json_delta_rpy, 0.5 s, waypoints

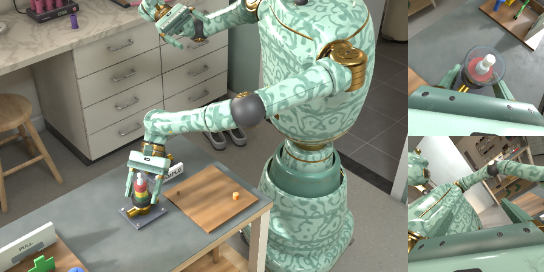R 387 -148 364, -33 94 -7, 87 28 -40, 110. L 682 179 64, 46 48 -75, 73 -68 1, 70. Camera 939 1280 1141, -30 -73 -61, -92 38 -1

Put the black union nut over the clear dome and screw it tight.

{"right": {"position": {"x": 0.0, "y": -0.2, "z": 0.0}}, "left": {"position": {"x": -1.7, "y": -0.7, "z": -0.4}, "rotation": {"roll": 0.1, "pitch": 0.5, "yaw": 8.5}, "grip": 0.51}}
